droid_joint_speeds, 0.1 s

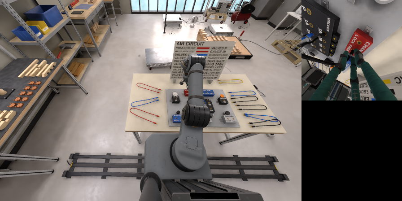R joints 16 -8 68 66 -51 65 14, 632 -239 71, -15 -43 -89, 28 84 -46, 24. Torso joints 853. Base. Head 0 57. Camera 10 168 841, 54 0 -84, 0 -100 0

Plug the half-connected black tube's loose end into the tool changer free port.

[-0.01, 0.00, -0.03, -0.01, 0.00, 0.05, -0.03, 0.81, 0.000, 0.000, 0.000, 0.00, 0.00, 0.00]
